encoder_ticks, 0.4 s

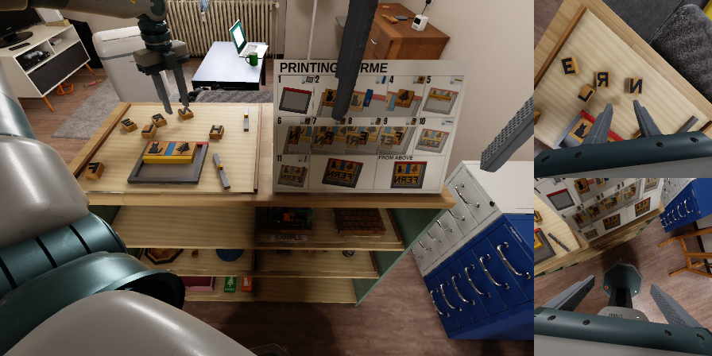R joints 127 11 -75 106 -49 98 -77, 359 42 333, 0 0 -100, 0 -100 0, 128. L joints -27 118 7 86 -62 73 -99, 515 647 80, -1 -1 -100, 99 -14 -1, 48. Torso joints 626. Base. Camera 120 47 471, 56 38 -73, 56 -83 0
3491,2169,1194,3252,1491,3164,1174,128,1746,3392,2132,3022,1346,2874,924,48,626,0,0,2048

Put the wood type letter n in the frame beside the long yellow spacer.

3492,2169,1195,3253,1493,3164,1175,128,1620,3426,2197,2889,1396,2862,732,48,626,0,0,2048
